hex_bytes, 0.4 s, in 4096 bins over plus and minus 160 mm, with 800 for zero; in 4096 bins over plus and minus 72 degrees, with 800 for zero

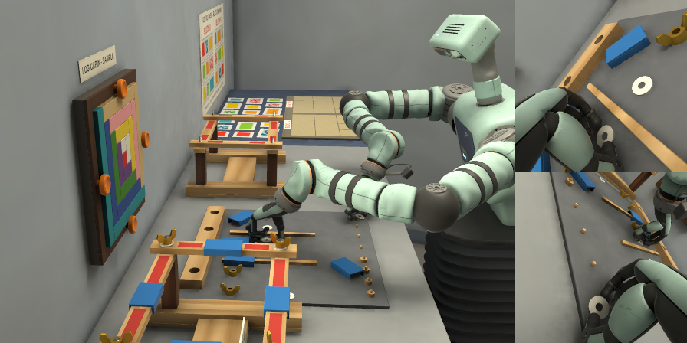R 257 619 1383, 0 100 0, -81 0 -58, 14, tips 14 21 90, 14 57 91, 5 37 62. L 17 620 1256, -1 100 1, 97 1 -24, 14, tips 14 -21 90, 14 -58 91, 5 -37 62. Base. Camera 625, 0 33 94, 100 0 0

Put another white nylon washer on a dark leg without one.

800800800800800800E9480D8358018137CA802800800800800800800800800800E8F7FF7D88018048327FA800800800800800800
